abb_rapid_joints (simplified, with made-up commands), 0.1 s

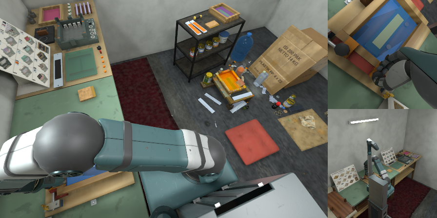R joints -76 45 88 46 168, 210 568 73, 3 60 -80, -3 -80 -60, 17, tips 16 33 123, 24 64 125, 6 65 125. Torso joints 695. Base. Camera 3 149 766, 47 -18 -87, -35 -94 0
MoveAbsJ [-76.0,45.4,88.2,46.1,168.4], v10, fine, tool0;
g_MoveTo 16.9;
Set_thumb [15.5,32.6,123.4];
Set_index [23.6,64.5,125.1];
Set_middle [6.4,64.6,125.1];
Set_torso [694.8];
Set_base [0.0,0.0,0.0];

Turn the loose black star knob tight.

MoveAbsJ [-75.7,45.3,87.9,47.1,165.7], v40, fine, tool0;
g_MoveTo 1.9;
Set_thumb [15.5,34.7,122.4];
Set_index [23.6,62.5,124.1];
Set_middle [6.4,61.6,124.1];
